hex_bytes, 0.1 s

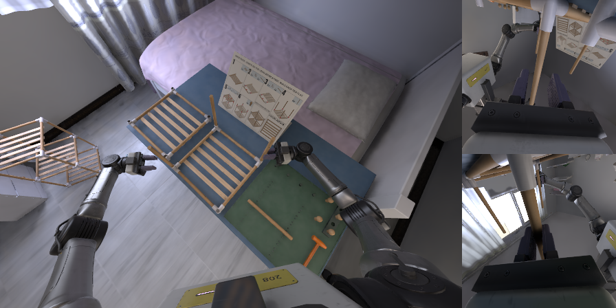R 163 670 259, -100 -1 -7, 7 0 -100, 14. L -360 675 220, 100 0 6, -6 0 100, 36. Base. Camera 785, 0 93 36, 100 0 0

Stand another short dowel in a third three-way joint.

833803803800800800FEF8008008008008008009D1800800800
